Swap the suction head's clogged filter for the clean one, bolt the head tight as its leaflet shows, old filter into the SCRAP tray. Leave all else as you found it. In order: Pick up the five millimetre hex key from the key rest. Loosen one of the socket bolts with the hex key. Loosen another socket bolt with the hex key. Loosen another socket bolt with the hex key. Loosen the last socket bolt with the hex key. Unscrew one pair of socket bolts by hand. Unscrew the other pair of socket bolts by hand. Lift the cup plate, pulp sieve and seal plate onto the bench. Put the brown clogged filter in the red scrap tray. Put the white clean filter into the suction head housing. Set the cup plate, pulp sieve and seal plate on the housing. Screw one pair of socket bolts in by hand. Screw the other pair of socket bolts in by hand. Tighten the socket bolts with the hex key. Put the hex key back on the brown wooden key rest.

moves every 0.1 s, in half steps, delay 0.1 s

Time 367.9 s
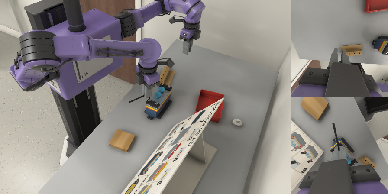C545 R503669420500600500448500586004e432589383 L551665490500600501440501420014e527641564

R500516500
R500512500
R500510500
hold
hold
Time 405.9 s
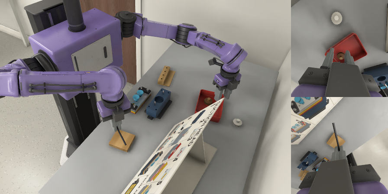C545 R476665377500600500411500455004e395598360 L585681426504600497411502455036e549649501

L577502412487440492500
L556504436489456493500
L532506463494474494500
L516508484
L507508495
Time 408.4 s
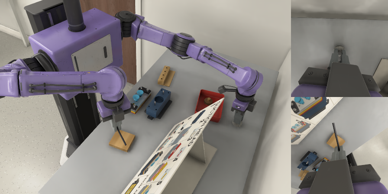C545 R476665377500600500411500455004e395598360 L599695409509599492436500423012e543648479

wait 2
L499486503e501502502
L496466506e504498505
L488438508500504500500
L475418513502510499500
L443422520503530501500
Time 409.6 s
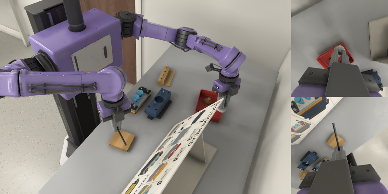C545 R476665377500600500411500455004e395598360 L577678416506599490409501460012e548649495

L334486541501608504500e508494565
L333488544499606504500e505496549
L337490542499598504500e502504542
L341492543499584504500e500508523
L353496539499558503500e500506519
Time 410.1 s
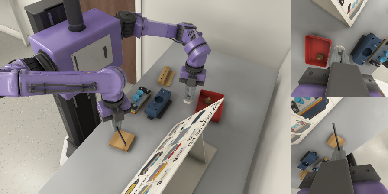C545 R476665377500600500411500455004e395598360 L543675425497599489405501532012e550650508

L365504537499534503500e500502513
L388516531e499502504
L413526524e499510503
L448534516
L473534507
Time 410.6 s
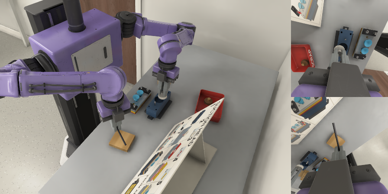C545 R476665377500600500411500455004e395598360 L520676431495599489414501550012e550651510

L491526503
L496516501
L500508500
hold
hold
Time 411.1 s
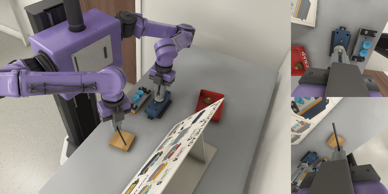C545 R476665377500600500411500455004e395598360 L517681432494599489414500550012e549654511

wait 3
L501500502
L501504502
L501508502
L499510503
L500512500
L500512500
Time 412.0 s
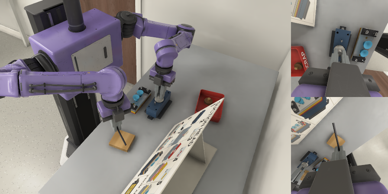C545 R476665377500600500411500455004e395598360 L517682432494599489414500550012e549655512

L500514500
L500514500
L500514500
L500510500
hold
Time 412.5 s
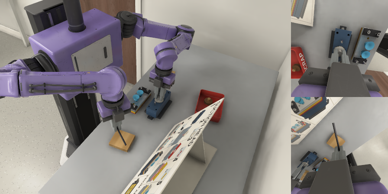C545 R476665377500600500411500455004e395598360 L517685432494599489414500550012e549657512

hold
L498502501500500500513
hold
hold
hold
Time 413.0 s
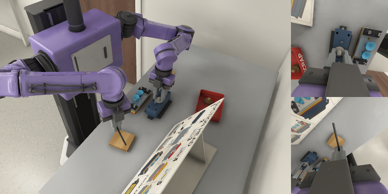C545 R476665377500600500411500455004e395598360 L517686432494599489414500550025e549657512

L500496500
L500484500e501496496
L498470501e502488493
L481456507504500499500
L458452515508502497500
L424464525511502494500
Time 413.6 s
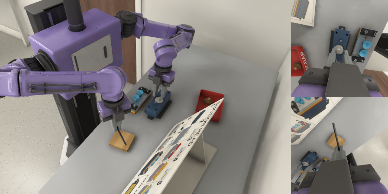C545 R477665377500600500411500455004e395598360 L515681433494599490414500550025e549655511

L397484534514502493540e503448448
L392512536514500493540e500468445
L406532533513500493540e497490448
L438542522509500497512
L468542511
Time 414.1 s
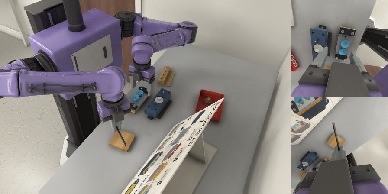C545 R476665377500600500411500455004e395598360 L496681439500600499414500551076e550646502

L489530504
L498518501
hold
hold
hold
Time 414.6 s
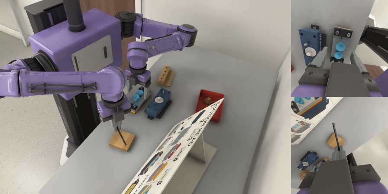C545 R476665377500600500411500455004e395598360 L494686440500600501414499551076e549649500

L501508502
L501520502499500498500
L501540502e496538506
L501554502
L500558500
L500550500
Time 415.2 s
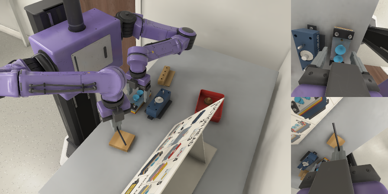C545 R476665377500600500411500455004e395598360 L494692440500600500414500551076e549654501

L500534500498500501500
L500520500
L500510500
L500504500
hold
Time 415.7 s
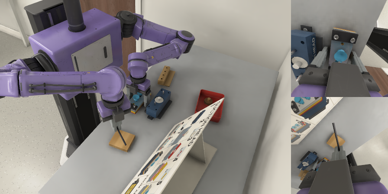C545 R476665377500600500411500455004e395598360 L494698440500600500414500551076e548659502

hold
L500500500500500500460
L500500500500500500460
L500500500500500500460
L500500500500500500490
L500492500500500500490
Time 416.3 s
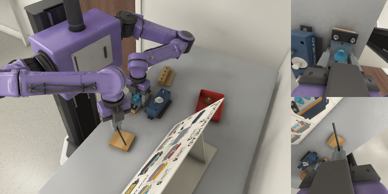C545 R476665377500600500411500455004e395598360 L494698440500600500414500551056e548659503

L500478500500500500490
L500450500e507464491
L500420500e510440486
L504400499e510426486
L513396495e507426489
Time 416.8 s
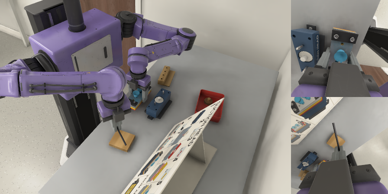C545 R476666377500600500411500455004e395598360 L494690440500600500414500551056e549655501

L536416487e506442504
L564446478e504470518
L589474469e502492523
L600490465e502508523
L592500468e500516517
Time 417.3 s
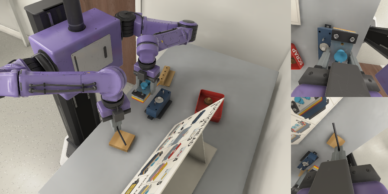C545 R476665377500600500411500455004e395598360 L502677437500600500414500551056e550645503

Re500504500 L570508476
L545510484
L521514495
L508508497
hold
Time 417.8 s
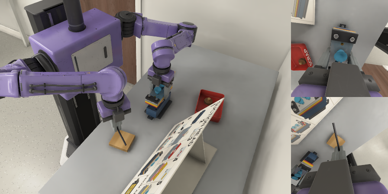C545 R476666377500600500411500455004e395598360 L517679432500600500414500551056e550648505

hold
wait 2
L501500502
L501504504500498500500
L501508504
L501510502
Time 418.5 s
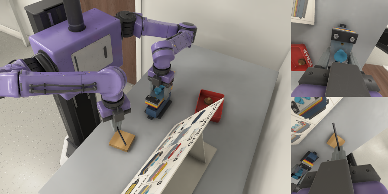C545 R476665377500600500411500455004e395598360 L517680432500600500414500551056e550649505

L500510500
L500510500
L498512501
L498512501
L498512501
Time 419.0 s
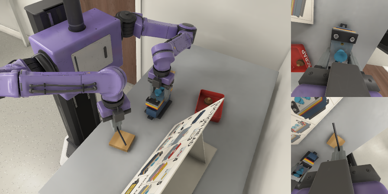C545 R476665377500600500411500455004e395598360 L517683432500600500414500550056e550651506

L500512500
L500512500
L500510500
L498506501
hold
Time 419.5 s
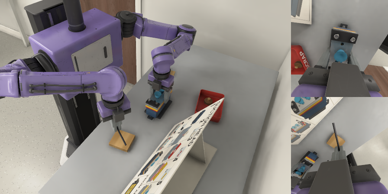C545 R476665377500600500411500455004e395598360 L517686432500600500414500550056e549653506

hold
hold
L500502500500500500520
hold
hold
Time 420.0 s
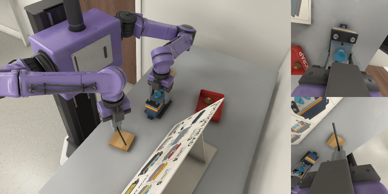C545 R476665377500600500411500455004e395598360 L517686432500600500414500550076e549653507

hold
L500498500
L500486500
L500470500
L500444500500496500500
L499426496500490500500e504442488
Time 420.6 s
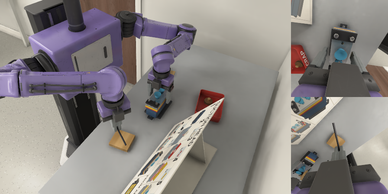C545 R476665377500600500411500455004e395598360 L517683432500600500414500550076e549652506

L500428487500464500500e504438482
L500446477500436500460e500444477
L500472468500408500460e497450473
L499486462500390500460e495446474
L500498458500380500479e495454472
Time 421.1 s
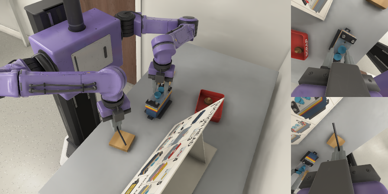C545 R476665377500600500411500455004e395598360 L517672428500600500401500515036e550640503

L500500458500374500500e493454473
L500500458498374501500e490456472
L500500458498376501500e488456472
L501500460497386499500e487456475
L501502466499400498500e488464477
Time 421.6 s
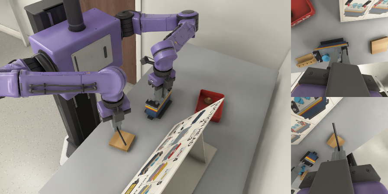C545 R476666377500600500411500455004e395598360 L517672419500600500427500432015e548630497

L500504477500430500500
L500506487498460501500
L501504496498484501500
hold
hold
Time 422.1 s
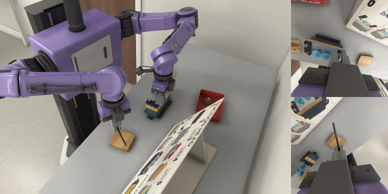C545 R476665377500600500411500455004e395598360 L517673415500600500460500408015e546625494

hold
L497518499
L496534499
L494536502
L495522504
L501508508
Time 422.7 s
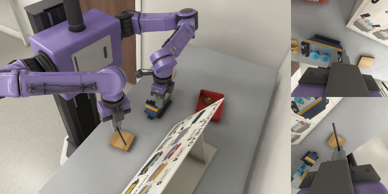C545 R476665377500600500411500455004e395598360 L516677415500600500460500409015e547627493

L502502516
L482500527e504502518
L454500537e503498516
L429500550e503494514
L419500554e500488506
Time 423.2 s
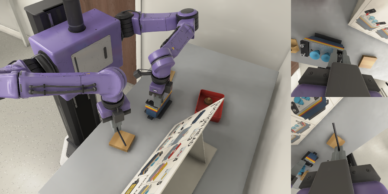C545 R476666377500600501411500455004e395598360 L514678418500600499460499408017e548628496

L434500530
L459500493503500501507
L504500469
L541500454e497508480
L571500448e500516489
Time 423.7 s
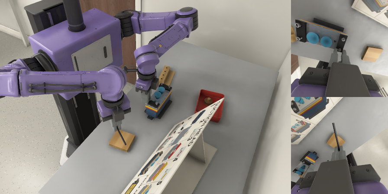C545 R476665378500600500411500455004e395598360 L503678422500600500460500408017e546626493

L583498446498502501500e501518491
L565498469e505516507
R498502494 L538500506
L493498530
L456500545
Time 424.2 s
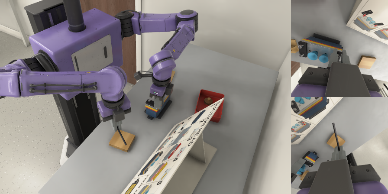C545 R477665378500600500411500455004e395598360 L515678415500600501459501409015e547628493

L429498552e502488516
L419498554e498486505
R500498506 L434498530e496490489
R502498506 L462500494e491492469
L504500469e494502470
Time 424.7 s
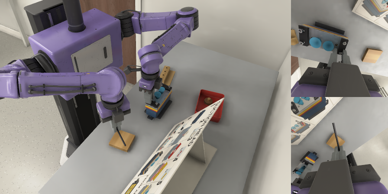C545 R476666377500600501411500455004e395598360 L504678423500600499459499409016e547626496

L544500455e497510480
L573500447e499516485
R501502496 L581500446e500518489
R497502492 L565500469
L539500503
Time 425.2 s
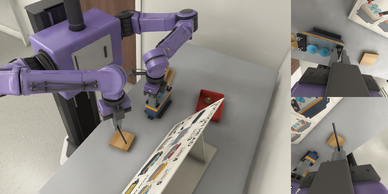C545 R477665378500600500411500454004e396598360 L511678417499600501459501409018e546628492

L495500529
L456500545e505494528
R501498504 L429498552e503490520
L419498554e498486507
L436498529e493484487
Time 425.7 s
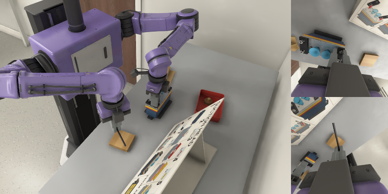C545 R476666377500600501411500455004e395598360 L510678420500600499459499409018e548628496

L460500495e491492469
L506500468e494502470
L544500455e496510478
L573500447e500514487
L581500446e500518489
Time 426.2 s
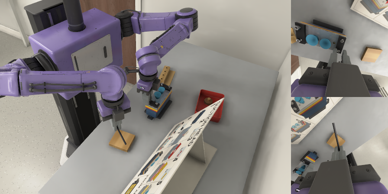C545 R476665378500600500411500455004e396598360 L505678421500600501459500409018e546626493

R498502494 L565500469
R498502494 L538500506
L493500530
L456500545
L429498552e502490518
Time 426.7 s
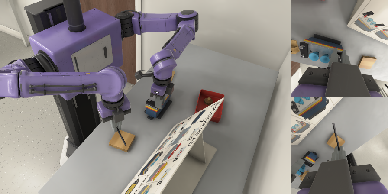C545 R476666377500600501411500455004e395598360 L516678416500600501459501409015e547628494

L419498554e498486507
R502498506 L434498530e495490487
L462500494
L506500468
L544500455
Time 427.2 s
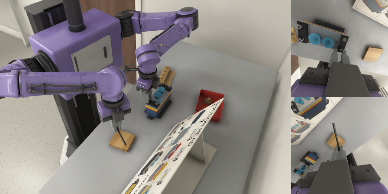C545 R476665377500600500411500455004e396598360 L503678423500600499459499409015e547626495

R499502496 L573500447e499516485
L586500442e500520489
L571502467e505518507
R500502494 L541502503e510514528
L497500529
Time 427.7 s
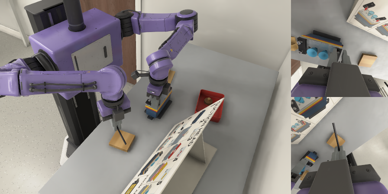C545 R476665378500600500411500454004e395598360 L512678416499600502459501409019e546628492

L458498544
L429500552e500484517
L416500557e499486509
R500496506 L419498548
L436492529
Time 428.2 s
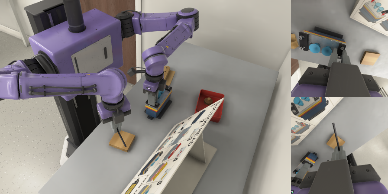C545 R476666376499600501411500455004e395598360 L507678422501600499459500409017e548627496

L461494516
hold
R497500499 L493500498
hold
hold
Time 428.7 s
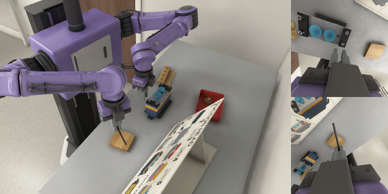C545 R477665378500600500411500455004e396598360 L499678426500600500459500409015e547625495

hold
L520498533
L541500568e517514585
L562500599e518522625
L567500612e508524639
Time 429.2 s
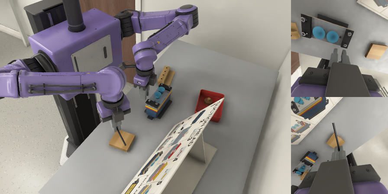C545 R476666377500600501411500455004e395598360 L502678429500600500459500409015e548625500

L562500603e500524632
L551500586
L542500549
L536502517
L527504497
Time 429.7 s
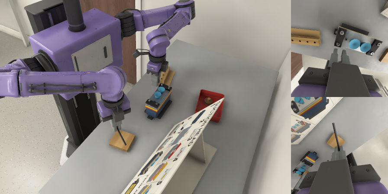C545 R476665377500600500411500455004e395598360 L513678447500600499459499409015e548630525

L516506492
L502504489
L498502484
L518500473
L546500463
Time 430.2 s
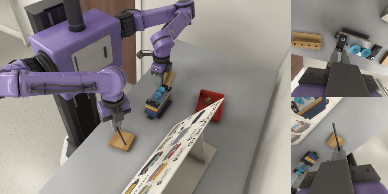C545 R476665377500600500411500455004e395598360 L517678447500600500459500409017e548630524

L573498447e506512475
L582498444
L565498469
L540500505497500499507
L493500530
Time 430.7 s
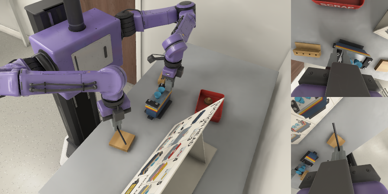C545 R476665378500600500411500455004e395598360 L529678441500600502459501409017e549631520

L456500545
L429498551e493496534
L419498552e495496527
R502498506 L434498530e500496500
L460500495
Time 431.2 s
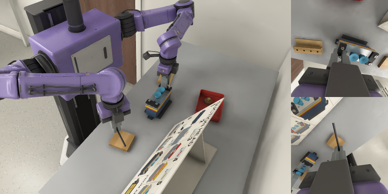C545 R476666377500600501411500455004e395598360 L522678447500600499459500409017e548631527

L506500468
L543500453
R499502498 L573500447
R499502496 L581500446e505512473
L563498469
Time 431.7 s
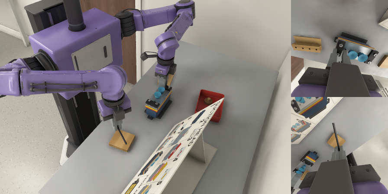C545 R477665378500600500411500454004e396598360 L523678444500600501459501409019e548630522

L539500503
R497500497 L493498530
R498498501 L456500545497500499500
L429498552e492496539
L419498552e495498527
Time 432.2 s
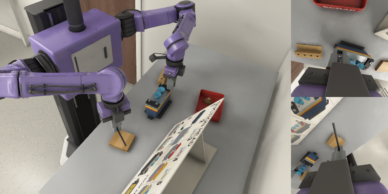C545 R476666377500600501411500455004e395598360 L528678443500600500459500409018e548632525

L436500529
R502498506 L459500493
L504500469
L543500453
L573500447
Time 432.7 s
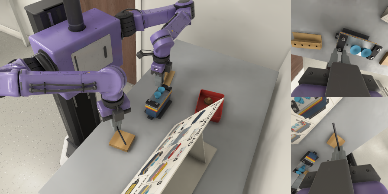C545 R476665378500600500411500455004e396598360 L517678447500600500459500409018e548630524

L581498446e505510473
R497502492 L563498469
L540500505
L495498529
L456500545
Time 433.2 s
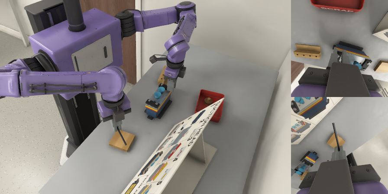C545 R476666377500600500411500455004e395598360 L530678440500600501459501409015e549632521

L429498552e492500532
L419500552
R502498506 L436500529
L461500492
L506500468
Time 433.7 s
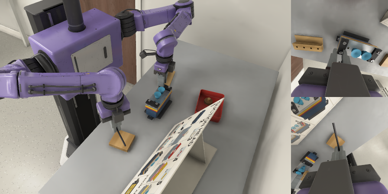C545 R476666377500600501411500455004e395598360 L519678448500600499459499409017e548631527

R500500500 L543500453
L573500447e506506475
L581500446e505514473
R498502494 L565500469
R497502492 L541500503
